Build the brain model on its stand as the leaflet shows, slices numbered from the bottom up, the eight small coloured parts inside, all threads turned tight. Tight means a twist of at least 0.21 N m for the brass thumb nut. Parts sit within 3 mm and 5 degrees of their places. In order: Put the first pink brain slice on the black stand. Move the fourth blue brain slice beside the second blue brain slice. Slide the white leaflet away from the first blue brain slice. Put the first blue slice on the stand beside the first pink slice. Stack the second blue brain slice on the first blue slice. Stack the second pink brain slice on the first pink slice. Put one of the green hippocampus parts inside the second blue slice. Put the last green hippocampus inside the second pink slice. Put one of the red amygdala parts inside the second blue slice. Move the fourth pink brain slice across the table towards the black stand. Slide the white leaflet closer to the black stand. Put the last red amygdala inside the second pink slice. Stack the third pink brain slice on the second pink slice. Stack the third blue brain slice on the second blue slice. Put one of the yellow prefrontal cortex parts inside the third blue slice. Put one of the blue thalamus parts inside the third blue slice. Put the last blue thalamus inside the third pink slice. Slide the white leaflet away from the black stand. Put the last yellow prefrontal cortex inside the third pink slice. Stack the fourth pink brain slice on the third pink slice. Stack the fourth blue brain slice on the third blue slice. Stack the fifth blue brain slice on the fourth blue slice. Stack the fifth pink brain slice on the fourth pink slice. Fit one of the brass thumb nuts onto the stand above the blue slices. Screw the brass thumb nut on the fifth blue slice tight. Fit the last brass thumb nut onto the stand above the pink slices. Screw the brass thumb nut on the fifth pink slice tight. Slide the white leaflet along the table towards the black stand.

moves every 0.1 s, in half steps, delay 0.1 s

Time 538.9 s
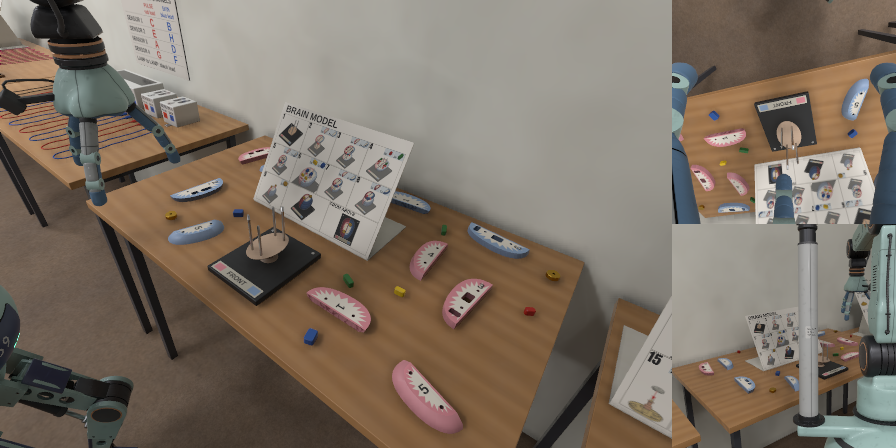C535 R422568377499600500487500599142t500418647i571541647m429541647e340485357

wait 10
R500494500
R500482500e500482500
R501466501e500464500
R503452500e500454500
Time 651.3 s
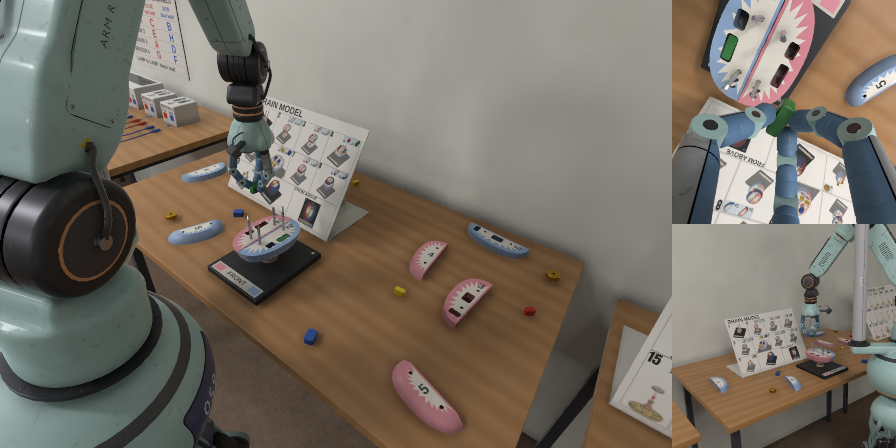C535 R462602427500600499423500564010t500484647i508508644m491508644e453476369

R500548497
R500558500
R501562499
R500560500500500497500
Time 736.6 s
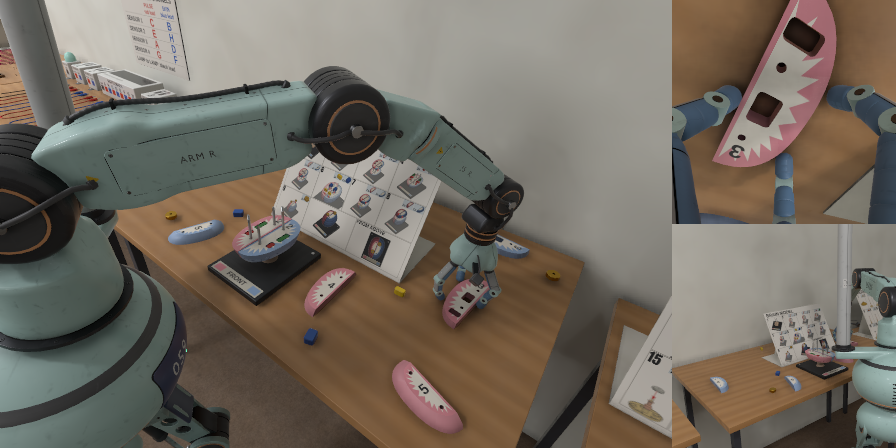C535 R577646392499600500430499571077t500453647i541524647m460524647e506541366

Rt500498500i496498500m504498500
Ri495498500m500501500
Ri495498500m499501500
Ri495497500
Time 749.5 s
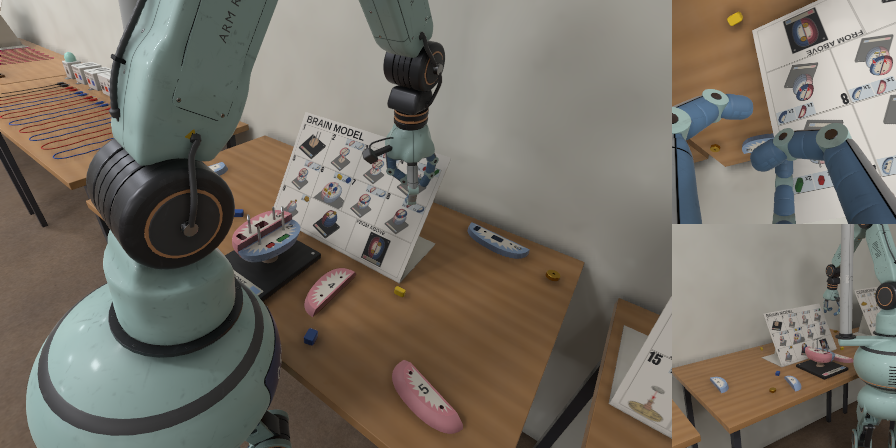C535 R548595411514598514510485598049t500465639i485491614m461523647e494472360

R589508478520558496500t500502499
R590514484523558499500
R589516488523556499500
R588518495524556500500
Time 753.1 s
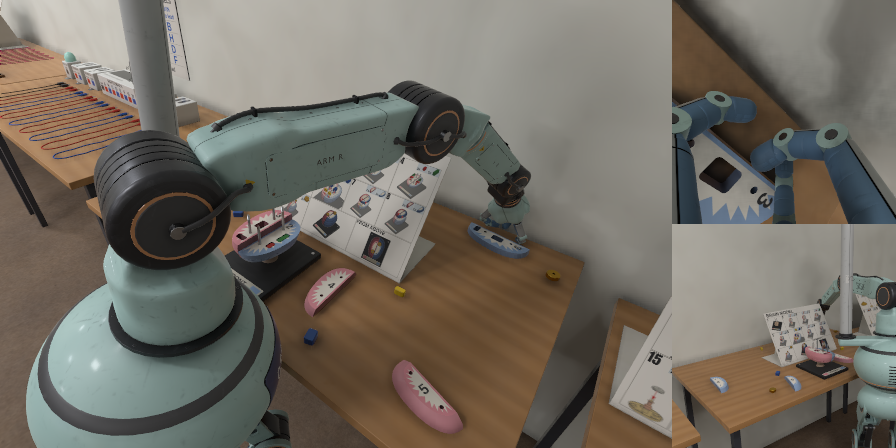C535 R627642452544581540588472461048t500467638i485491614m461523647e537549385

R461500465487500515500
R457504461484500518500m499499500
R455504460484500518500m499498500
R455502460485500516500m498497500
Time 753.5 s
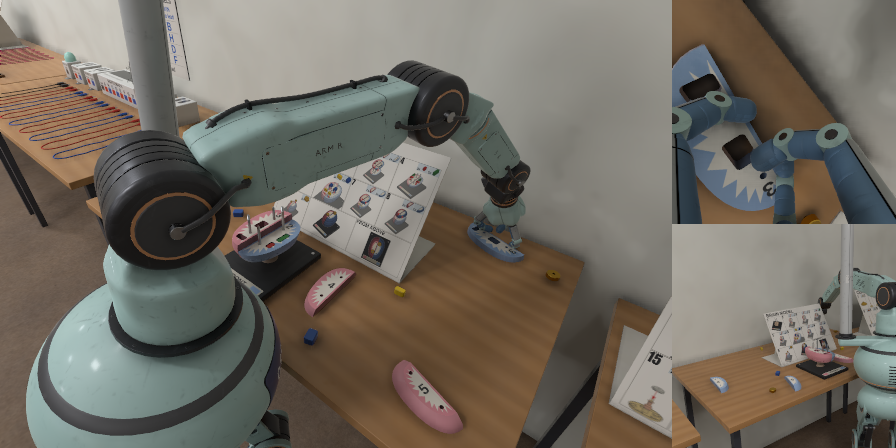C535 R619643445536588532590477463047t500467638i485491614m462523647e536541384

R460502464487500515500t500500499
R469498472489500512500
R482484484493500507500m500501500
R494466495
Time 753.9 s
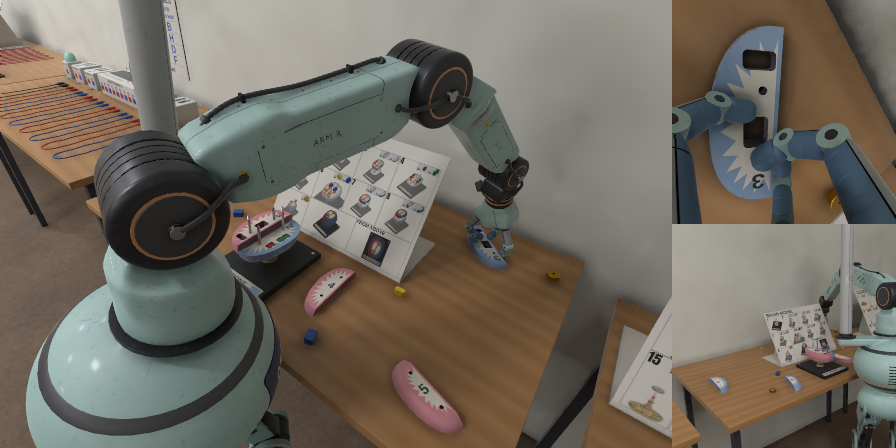C535 R611643437527593524592482465047t500467637i485491614m460521647e535534383

R499456499m501502500
R501454501
R499472501
R500490500
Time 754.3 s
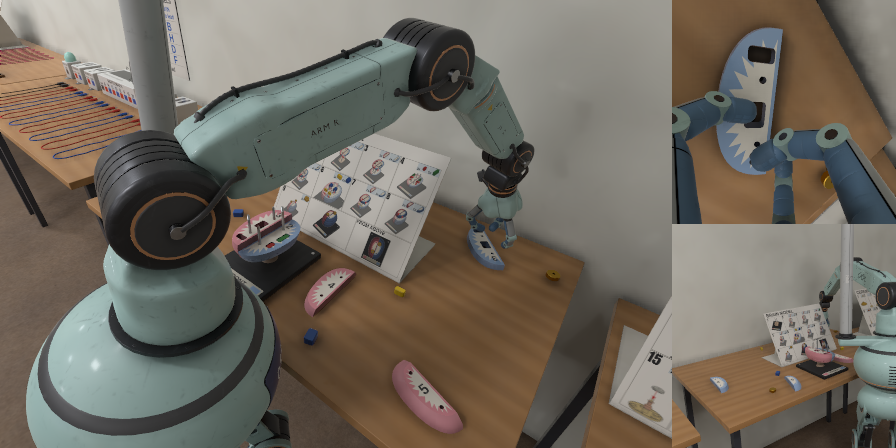C535 R610635436526594523592483465047t500467637i485491614m461522647e534527382

hold
R501500501
R499502501500502503500t500494505i514508517m494504500
R493502499498512509500t500482509i556532533
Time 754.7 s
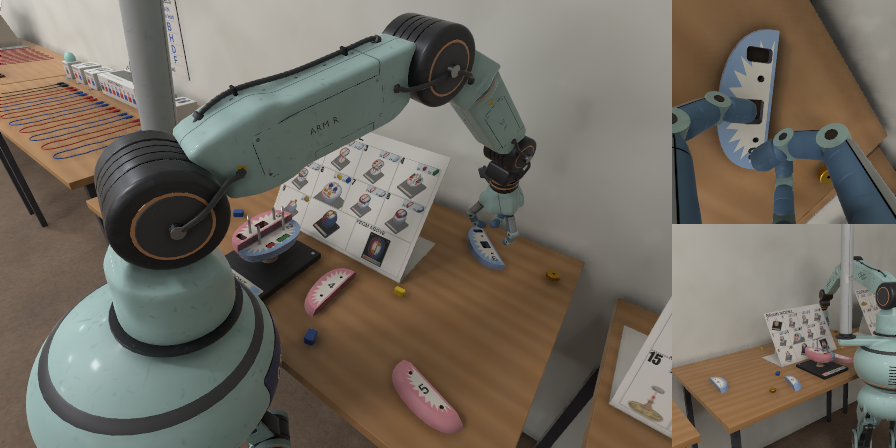C535 R610633436526594523592483466047t500467637i485491614m461522647e534526382

R488502495497526516500i557533530
R481502494494544524500i545526515
R477502493490558532500i522513502m499500500
R476502494488562532500
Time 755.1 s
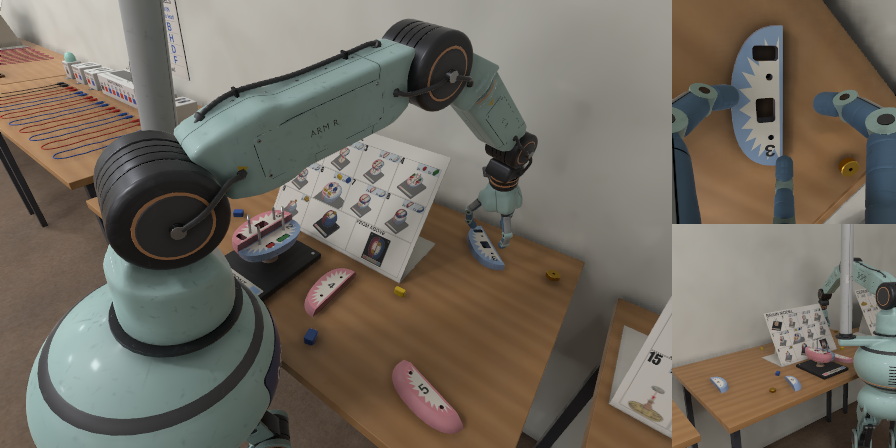C535 R606634435516598514583495444082t500450647i539522647m456526647e534531384

R478502494486556528500t500498500
R483502495487546521500
R486502495491532513500
R491502498495516506500
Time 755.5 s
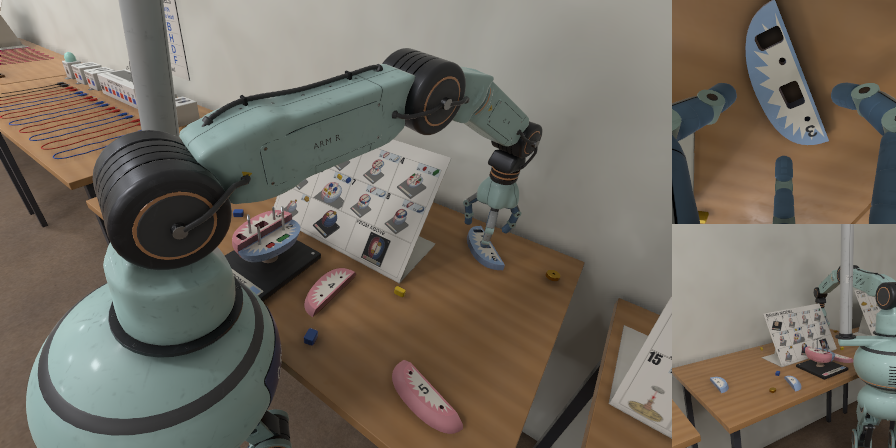C535 R602634434501600501556501417087t500448647i545526647m455526647e535540386

hold
hold
hold
R500526500
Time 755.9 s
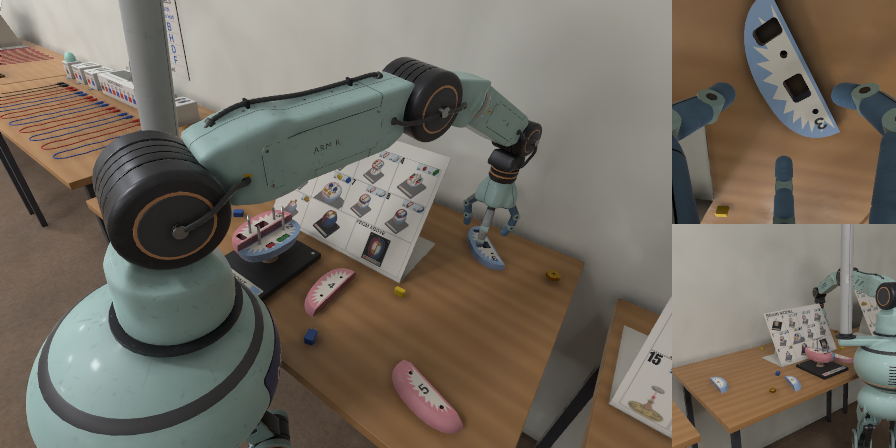C535 R601634433499600500552500415087t500448647i545526647m455526647e535541387

R499552501
R499556501
R500544500
R500524500500502500500
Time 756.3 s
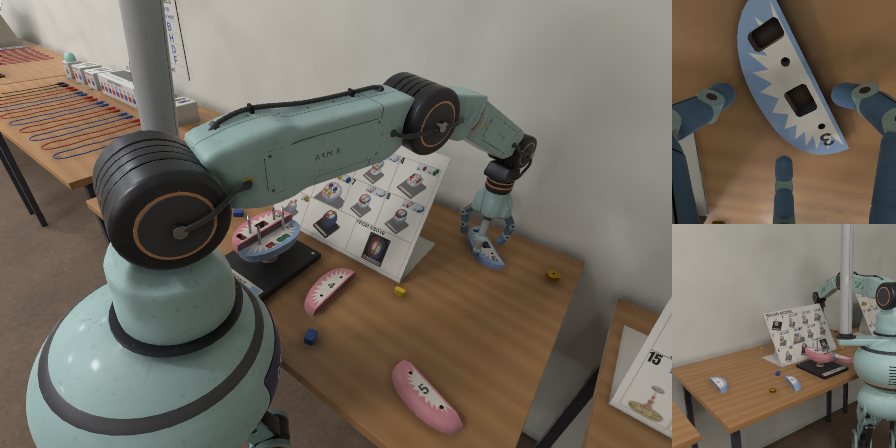C535 R601643434499600500552500415087t500448647i545526647m455526647e535547387

hold
R500500500
hold
Rt500505500i496498500m504497500
hold
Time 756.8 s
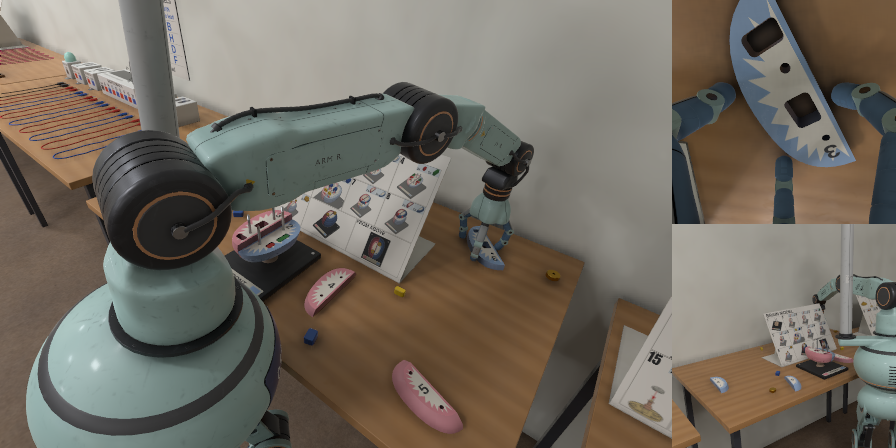C535 R600646433499600500551500414087t500448647i545526647m455526647e535550387

Rt500505500i496498500m504498500
Rt500505500i496497500m505498500
Rt500505500i496497500m505498500
Rt500505500i496497500m504498500
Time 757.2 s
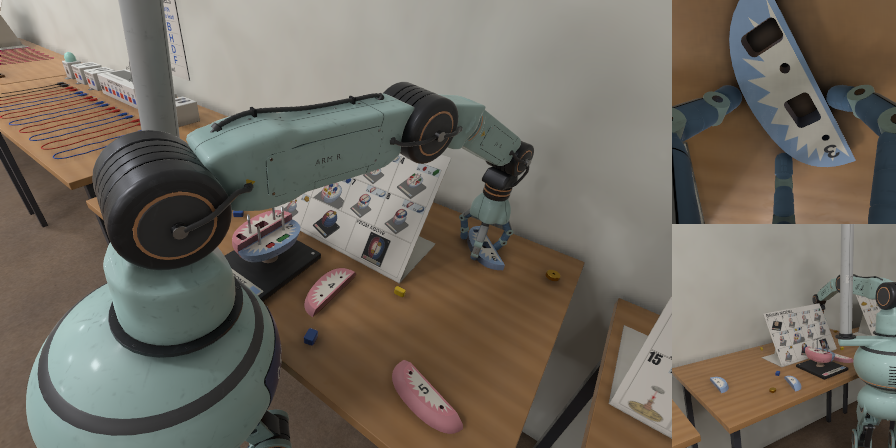C535 R601646433499600500551500414075t500454647i540523647m460523647e535550387

Rt500505500i500501500m504497500
Rt500500499i501501500m504497500
Rt500504499i494497499m505497499
Rt500507498i487492497m509496498
R500496500t500511498i483490496m514493496
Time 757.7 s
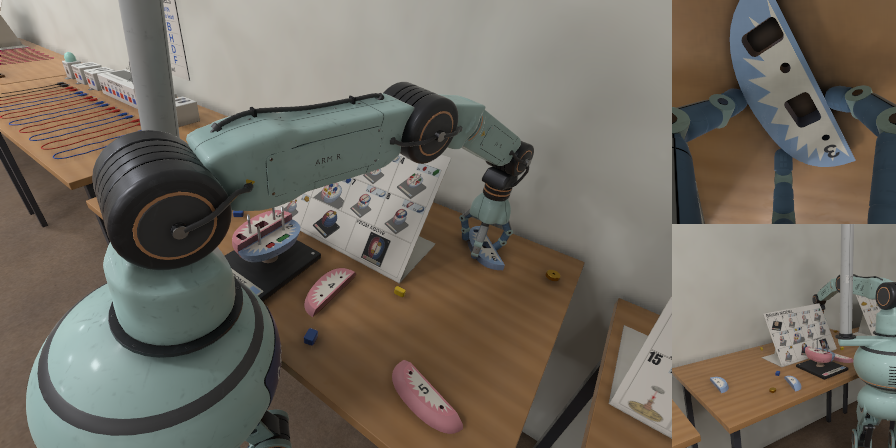C535 R601646433499600500551500414069t500458646i539523647m464520646e535550387

R500478500
R500458497500498500500
R495440479500490500500m512498498
R488432457500478500500
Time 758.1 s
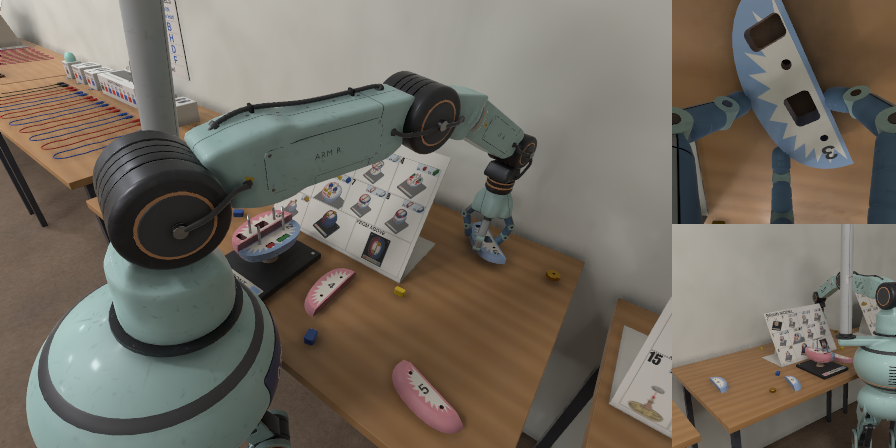C535 R600640433499600500553500415064t500462646i539522646m466516646e535546387

R479434436500462500500i484492497m512499498
R470448425499450501500
R463454424499442501500
R459458426499438501500m513499498
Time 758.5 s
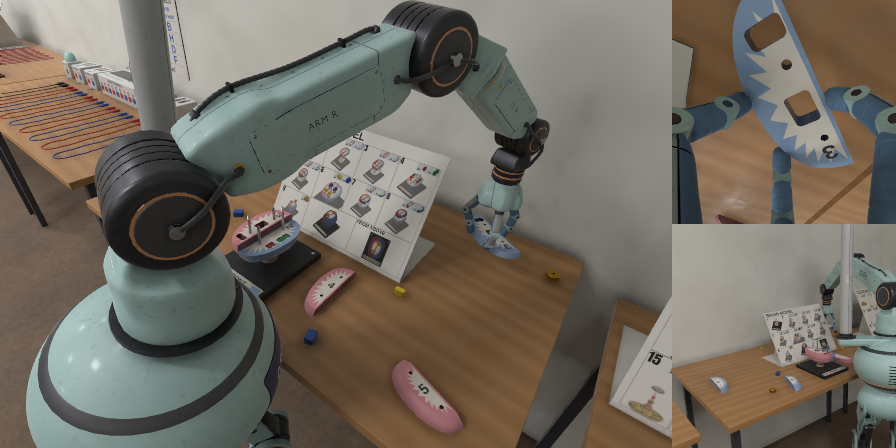C535 R594626417500600500580500440064t500462646i539522647m466517646e532517378

R455462430499436501500
R451464432499434501500
R448466435499434501500m513500497
R448466438499436501500
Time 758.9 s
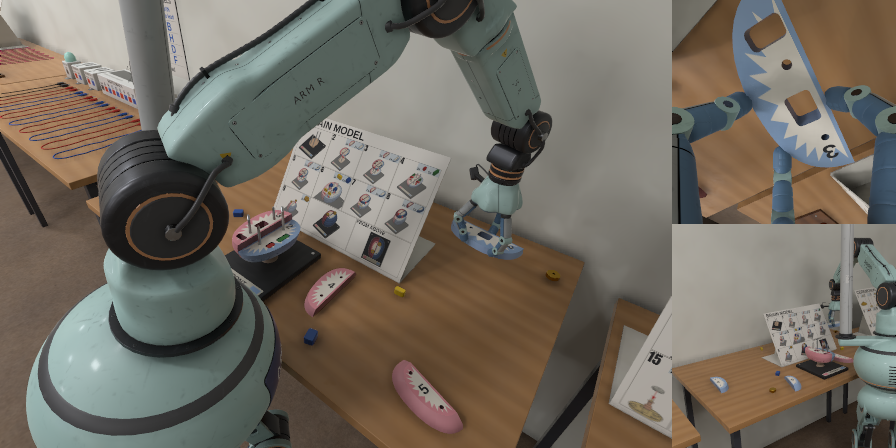C535 R585619404500600500597500478064t500463646i539522647m467517646e527504371

R447468439499436501500
R446468441499436501500
R443468441499434501500
R442470442499434501500
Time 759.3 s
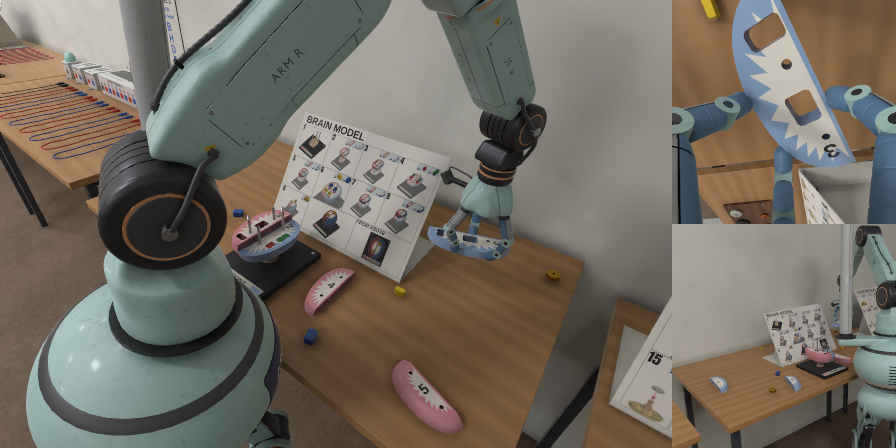C535 R574612390500600500597500526064t500463646i540522647m467518646e519490363

R440472444499434501500
R440470444499434501500
R439472445499436501500
R437474444499438501500
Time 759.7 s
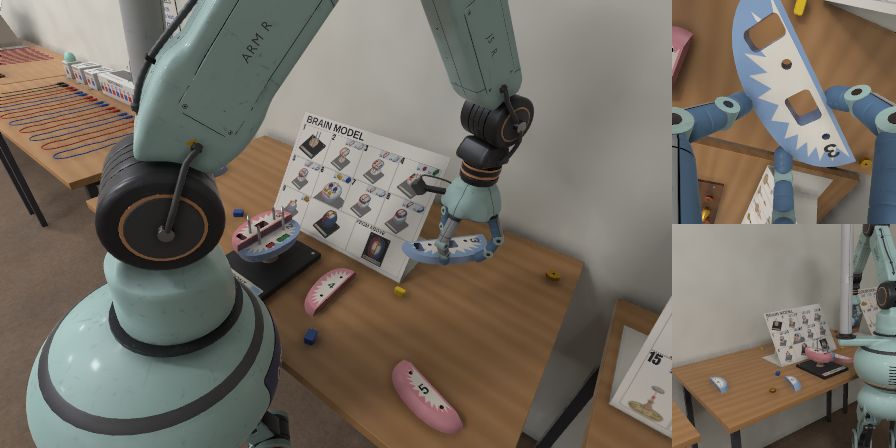C535 R561606378500600500572500569064t500463646i540522647m467518646e509479355

R440476444499438501500
R440478444499440501500t500505499i482493496m513500497
R448484451499448501500
R457492459499458501500
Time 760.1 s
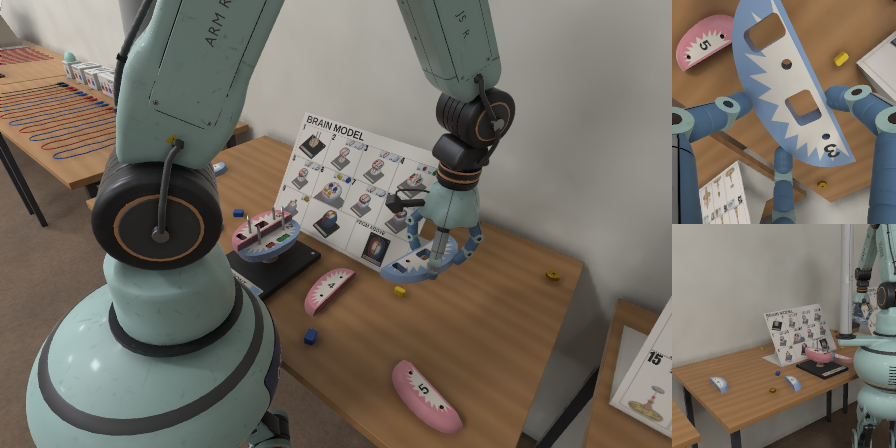C535 R546601365500600501531499595064t500463646i540522647m467518646e495470346

R467504468499472501500m513500497
R479512476499484501500t500504499
R488508487
R496502496499498501500m513500497
